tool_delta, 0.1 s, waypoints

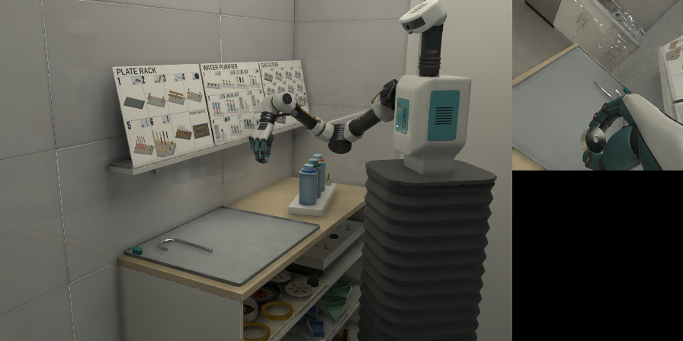R 31 403 1859, 0 100 1, -45 1 -89, 31, tips 15 23 125, 24 68 126, 6 69 125, -10 43 56, -22 42 51. Base. Camera 654, 0 24 97, 100 0 0

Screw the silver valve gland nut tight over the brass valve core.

R500499500500500500485t502518495i498491497m500491497r500500500l500500500 B496491442
